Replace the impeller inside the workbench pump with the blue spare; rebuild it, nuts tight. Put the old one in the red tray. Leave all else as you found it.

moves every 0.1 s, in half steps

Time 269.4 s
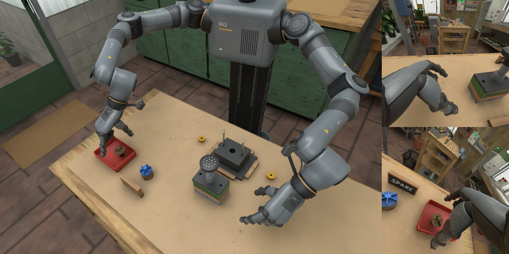C546 R417658386500600500424500435070t517488622i529604624m506544574r487540566e427601491 L524663326450579536551493586051t517500624i528408625m506456575r487459566e612631404

hold
hold
R502500499t500501500i500499500
R515500488t500506502i499494501
R529498476500502500500t500511502i499489501
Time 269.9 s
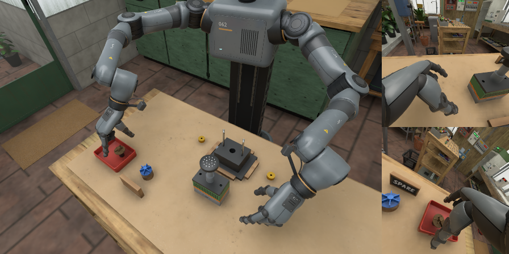C546 R419658384500600500424500435064t517490623i528597626m506544574r487540566e428601490 L523663326450579536551493586051t517500624i528408625m506456575r487459566e612631404

R539498467t500514501i499491499
R542498464500502500500t500511500i499494499
R544498465500504500500t500509500i499494499
R542498466t500511500i499489500
R542498466500502500500t500512500i499490500
